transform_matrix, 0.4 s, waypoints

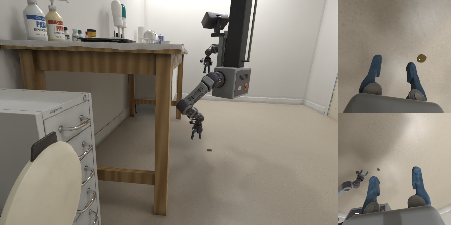R 380 -278 612, 0 0 -100, 0 -100 0, 72. L 183 149 128, 14 -8 -99, -52 -85 -1, 54. Base. Camera -626 1457 765, 62 -74 -28, -76 -65 3
right matrix: 1.000 0.000 0.000 0.380 0.000 -1.000 0.000 -0.278 0.000 0.000 -1.000 0.612; gripper: 0.072
left matrix: 0.840 -0.524 0.142 0.183 -0.518 -0.852 -0.077 0.149 0.161 -0.009 -0.987 0.128; gripper: 0.054
base: 0.000 0.000 0.000

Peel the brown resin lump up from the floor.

left matrix: 0.499 -0.864 0.066 0.164 -0.858 -0.504 -0.100 0.121 0.120 -0.007 -0.993 0.104
